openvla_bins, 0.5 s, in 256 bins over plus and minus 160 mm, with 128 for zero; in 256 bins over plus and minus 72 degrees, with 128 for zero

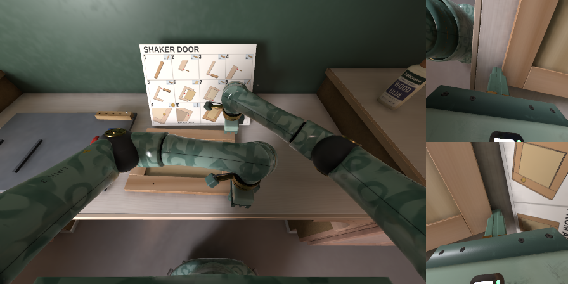R 65 -50 660, 0 40 92, 4 -91 40, 0. L 60 169 493, -14 63 76, 4 -76 64, 0. Base. Head 0 53. Camera 1271, 0 -60 -80

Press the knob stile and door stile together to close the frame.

130 122 132 128 128 128 0 129 141 115 128 128 128 12 128 128 128 128 128
